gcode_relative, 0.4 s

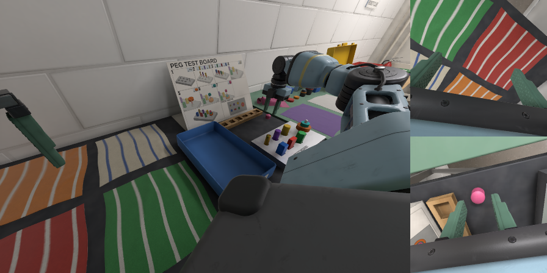R 307 -787 46, 1 0 -100, -94 35 -1, 40. L 432 -2 239, 0 0 -100, 0 100 0, 110. Base. Head -54 37. Camera 198 -71 371, 46 -65 -60, -81 -58 0

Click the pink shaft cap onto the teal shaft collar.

T1 G91 G1 X-0.1 Y0.1 Z-8.6
